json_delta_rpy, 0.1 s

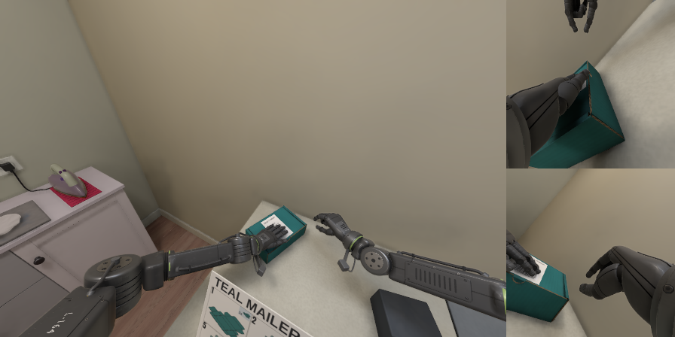R 522 -285 939, 65 28 -71, 68 21 71, 6, tips 13 26 105, 13 53 105, 5 36 63, -9 34 56, -18 33 50. L 511 -120 826, 18 -24 -95, -57 76 -30, 25, tips 47 -87 62, 23 -121 81, 3 -130 84, -15 -122 81, -33 -104 72. Base. Camera 142 -11 1452, 83 -8 -56, -10 -100 0

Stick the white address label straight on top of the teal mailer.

{"left": {"ring": {"ring_x": -0.1, "ring_y": -0.4, "ring_z": -1.0}}}
